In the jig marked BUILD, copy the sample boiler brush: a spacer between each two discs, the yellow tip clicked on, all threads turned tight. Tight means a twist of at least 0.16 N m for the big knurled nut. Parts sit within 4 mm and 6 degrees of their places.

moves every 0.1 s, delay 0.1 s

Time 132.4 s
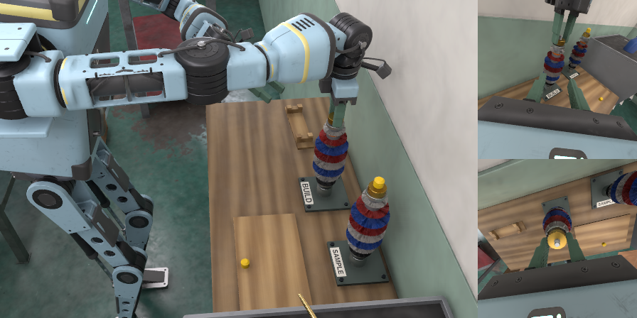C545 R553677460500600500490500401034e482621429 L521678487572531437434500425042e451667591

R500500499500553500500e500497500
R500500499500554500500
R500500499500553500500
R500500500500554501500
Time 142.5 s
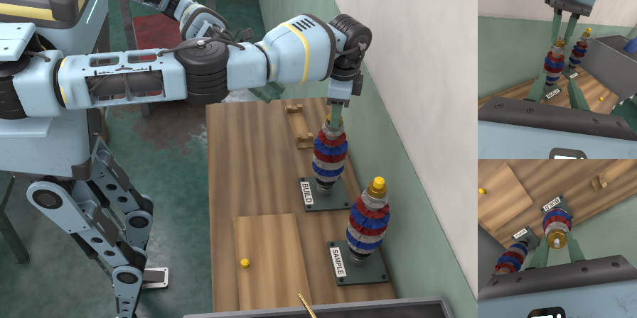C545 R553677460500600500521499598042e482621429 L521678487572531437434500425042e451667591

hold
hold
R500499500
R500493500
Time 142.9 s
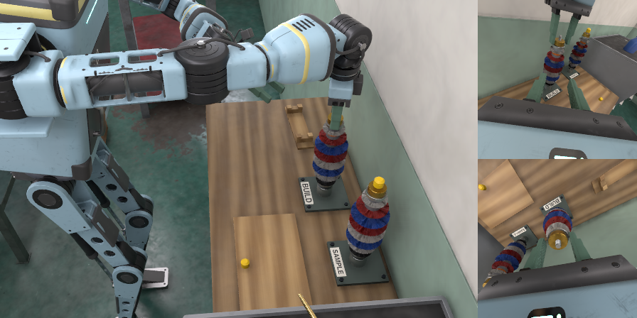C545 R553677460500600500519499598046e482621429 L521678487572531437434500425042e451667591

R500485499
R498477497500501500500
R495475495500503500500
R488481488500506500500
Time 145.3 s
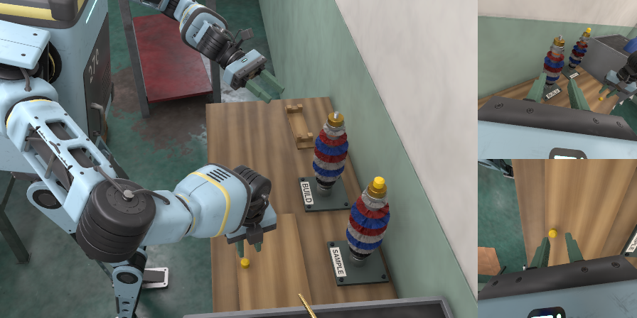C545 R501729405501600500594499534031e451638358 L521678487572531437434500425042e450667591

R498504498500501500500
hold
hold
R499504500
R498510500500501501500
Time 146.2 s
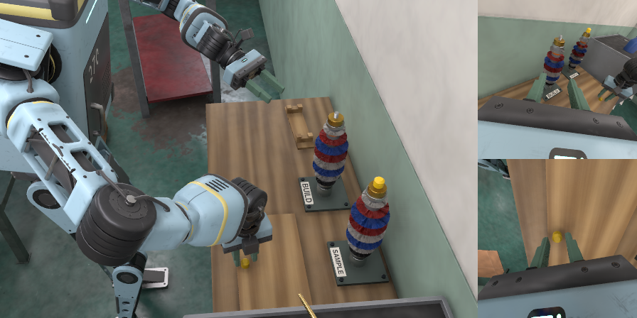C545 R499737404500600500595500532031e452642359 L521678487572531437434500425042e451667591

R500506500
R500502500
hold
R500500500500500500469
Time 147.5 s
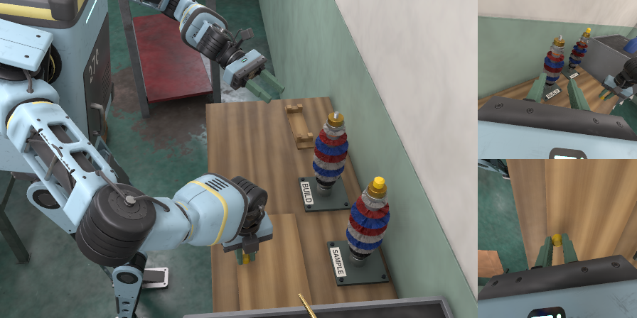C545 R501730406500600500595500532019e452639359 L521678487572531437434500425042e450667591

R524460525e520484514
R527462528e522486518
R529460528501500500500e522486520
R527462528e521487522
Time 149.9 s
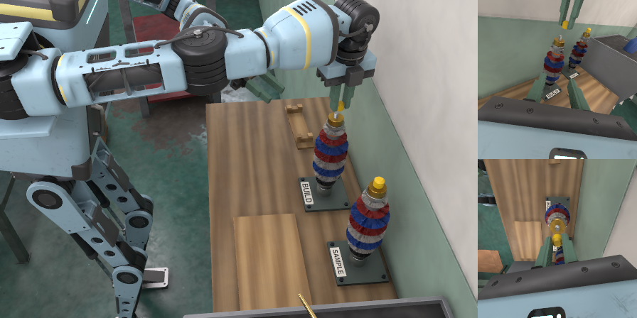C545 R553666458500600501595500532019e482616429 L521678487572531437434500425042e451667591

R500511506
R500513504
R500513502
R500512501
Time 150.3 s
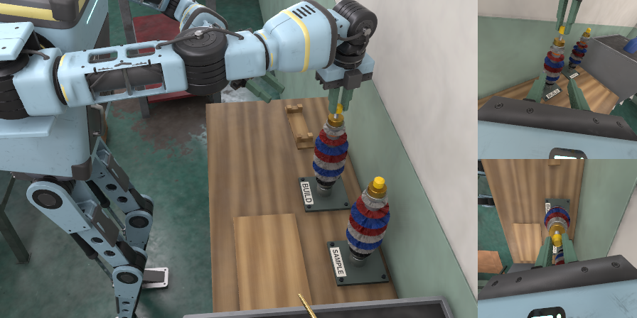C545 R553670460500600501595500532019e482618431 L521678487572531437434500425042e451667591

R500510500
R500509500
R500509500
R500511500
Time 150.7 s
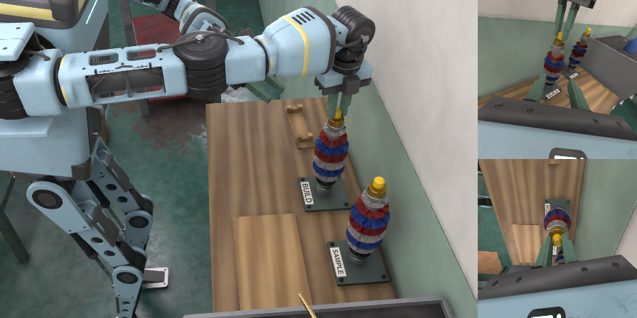C545 R553673460500600501595500532019e482619431 L520678487572531437434500425042e451667591

R501512499
hold
hold
hold
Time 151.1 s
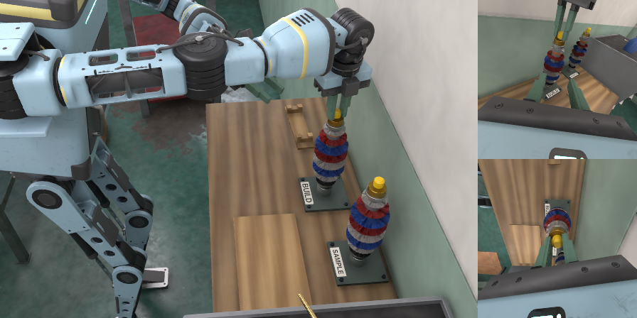C545 R553674460500600501595500532020e482620431 L520678487572531437434500425042e451667591

hold
R501505499
R501503499
R500500499
R500498499
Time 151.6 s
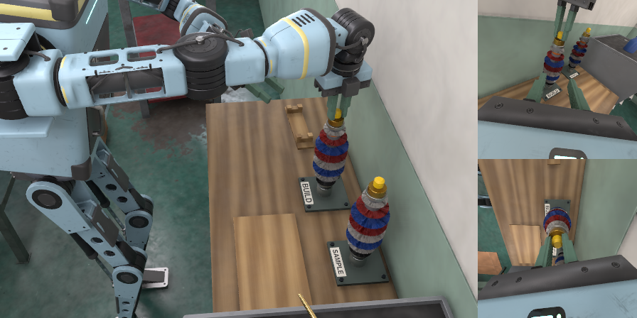C545 R553674460500600501595500532019e482620431 L521678487572531437434500425042e451667591

hold
hold
hold
hold
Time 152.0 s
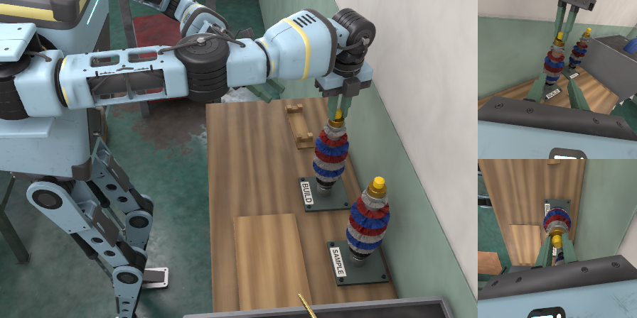C545 R553674460500600501595500532019e482620431 L521678487572531437434500425042e451667591

hold
R499498500499500500515
hold
R499495500
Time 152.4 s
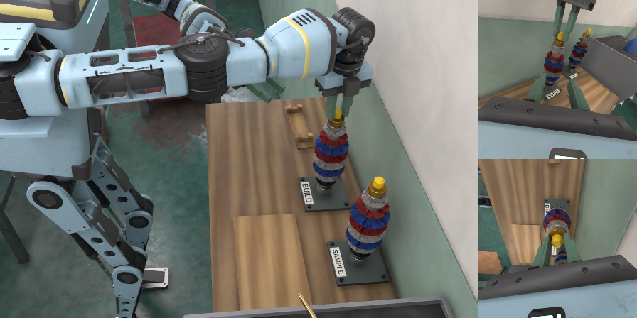C545 R553673460500600500595500532034e482619431 L521678487572531437434500425042e451667591

R499492500
R499482499
R496477497e500485490
R490480493e501485471
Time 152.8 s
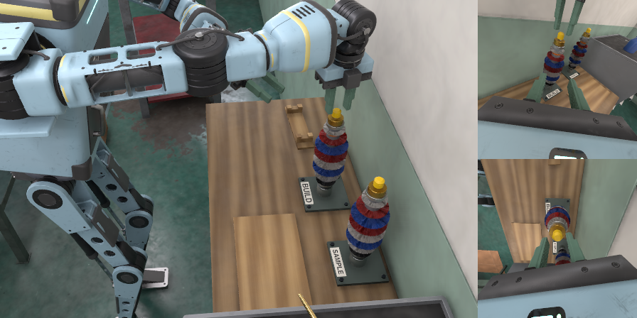C545 R553666460500600500595500532034e482615429 L521678487572531437434500425042e451667591

R484487488500500500510e501490456
R478496484e499496448
R473498482e496497447
R468499479e492498447
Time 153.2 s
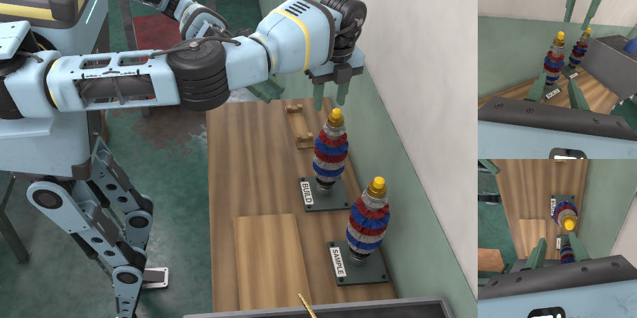C545 R543663453500600500595500532044e481612408 L521678487572531437434500425042e451667591

R464499476501500501500e488498448
R462500474
R464501475
R470501480
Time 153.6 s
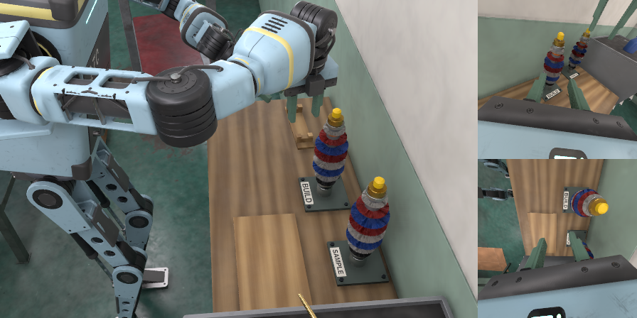C545 R528662443500600500595500532044e475612387 L521678487572531437434500425042e451667591

R480500487
R489500493
hold
R499500499
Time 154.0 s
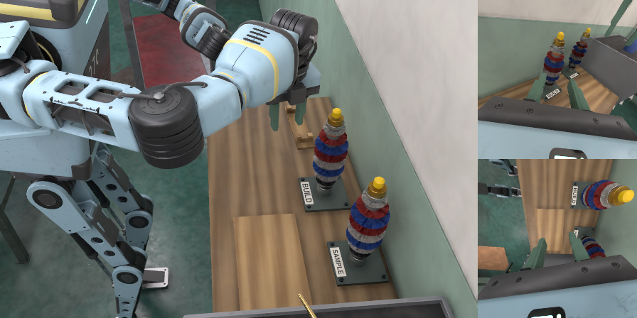C545 R522662439500600500595500532044e472612380 L521678487572531437434500425042e451667591

hold
hold
hold
hold
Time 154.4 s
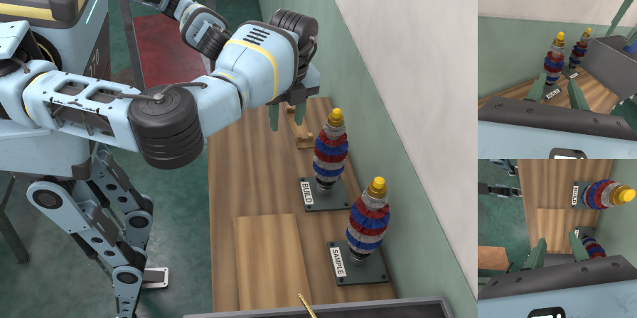C545 R522662439500600500595500532044e472612380 L521678487572531437434500425042e451667591

hold
hold
hold
hold
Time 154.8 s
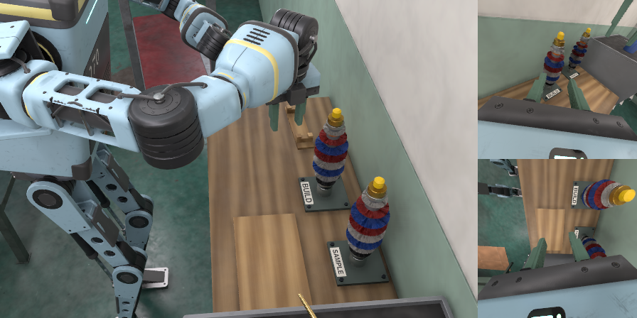C545 R522662439500600500595500532044e472612380 L521678487572531437434500425042e451667591

done
